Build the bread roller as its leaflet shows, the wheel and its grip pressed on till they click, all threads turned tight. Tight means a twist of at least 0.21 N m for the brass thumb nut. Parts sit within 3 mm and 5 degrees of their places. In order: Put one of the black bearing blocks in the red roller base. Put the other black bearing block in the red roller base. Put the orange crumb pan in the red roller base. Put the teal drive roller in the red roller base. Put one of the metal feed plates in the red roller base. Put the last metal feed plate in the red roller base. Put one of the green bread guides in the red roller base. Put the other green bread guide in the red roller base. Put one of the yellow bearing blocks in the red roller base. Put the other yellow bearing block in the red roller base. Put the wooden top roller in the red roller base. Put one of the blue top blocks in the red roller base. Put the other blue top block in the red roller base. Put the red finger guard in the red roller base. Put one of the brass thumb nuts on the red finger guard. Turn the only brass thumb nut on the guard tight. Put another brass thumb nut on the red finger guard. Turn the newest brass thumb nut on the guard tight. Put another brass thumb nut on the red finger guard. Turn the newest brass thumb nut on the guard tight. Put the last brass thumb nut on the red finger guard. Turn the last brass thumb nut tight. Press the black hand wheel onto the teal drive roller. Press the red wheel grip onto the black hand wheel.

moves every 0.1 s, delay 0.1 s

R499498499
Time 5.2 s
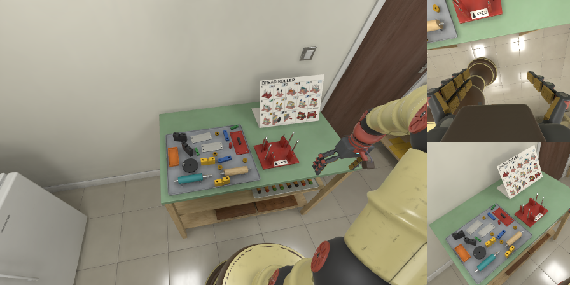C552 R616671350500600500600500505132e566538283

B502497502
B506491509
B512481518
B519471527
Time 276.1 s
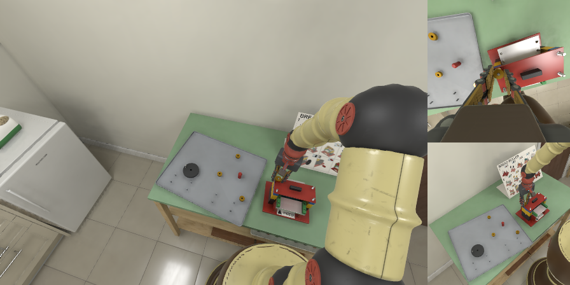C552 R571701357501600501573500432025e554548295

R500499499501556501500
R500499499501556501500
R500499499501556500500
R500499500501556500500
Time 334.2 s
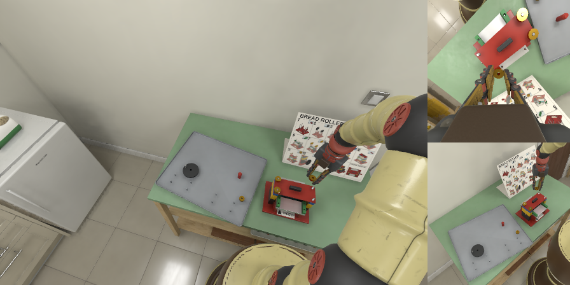C552 R606688349499600500434499575024e566544286

R509515490500491499500
R502517496
R500511499
R499504499
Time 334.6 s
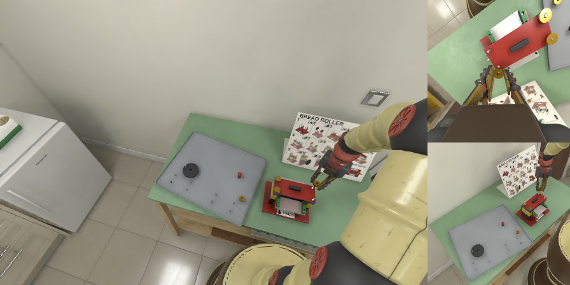C552 R609693347500600500428500570024e568547288

R499501498500500500500
hold
hold
R499498499
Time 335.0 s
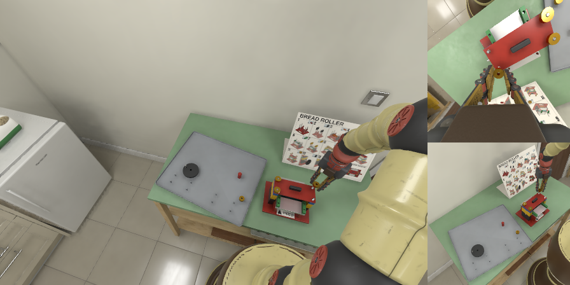C552 R609694347500600500428500570024e569547289

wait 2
R497498499
hold
R497498498
hold
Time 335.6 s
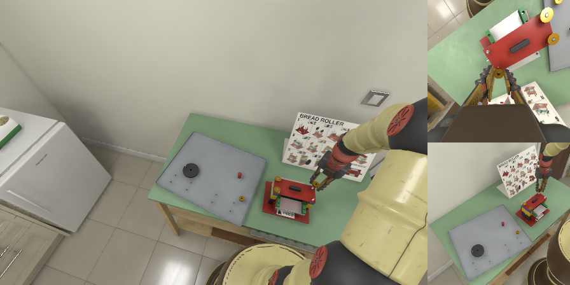C552 R608694347500600500428500570024e569547289

hold
hold
R500502499
R500505499501500499500
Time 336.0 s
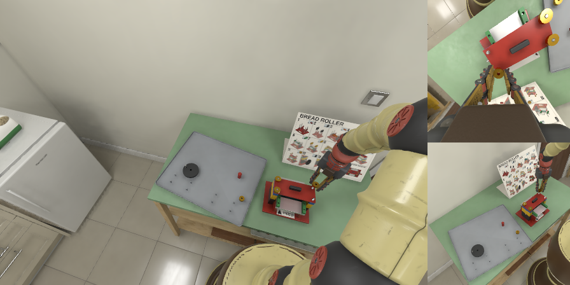C552 R608694347500600500428500570024e569547289

R499507498
R499505498
R499504499
R499505499
